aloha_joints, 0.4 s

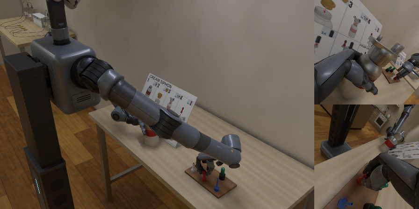R joints 28 59 -58 41 -57 78 42, 448 -432 65, 1 0 -100, -24 97 -1, 12, tips 17 32 123, 25 62 124, 6 60 124, -13 40 62. L joints 49 36 -106 69 -110 -40 -102, 446 -45 94, -10 -95 -29, -99 11 1, 82, tips 17 4 125, 28 -98 126, 6 -91 124, -17 -94 121. Torso joints 808. Base. Camera -368 -1128 1010, 54 69 -49, 78 -62 -1
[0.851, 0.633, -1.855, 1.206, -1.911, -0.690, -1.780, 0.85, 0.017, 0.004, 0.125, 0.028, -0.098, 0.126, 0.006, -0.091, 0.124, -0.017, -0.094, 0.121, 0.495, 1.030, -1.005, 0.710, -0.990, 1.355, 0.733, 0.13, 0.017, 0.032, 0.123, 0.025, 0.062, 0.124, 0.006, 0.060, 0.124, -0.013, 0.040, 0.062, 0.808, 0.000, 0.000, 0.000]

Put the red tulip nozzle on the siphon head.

[0.851, 0.632, -1.855, 1.203, -1.912, -0.691, -1.779, 0.68, 0.017, -0.005, 0.127, 0.028, -0.094, 0.127, 0.006, -0.089, 0.125, -0.017, -0.092, 0.122, 0.557, 1.085, -1.022, 0.804, -1.038, 1.426, 0.738, 0.00, 0.018, 0.043, 0.119, 0.024, 0.055, 0.123, 0.006, 0.054, 0.122, -0.013, 0.040, 0.059, 0.808, 0.000, 0.000, 0.000]
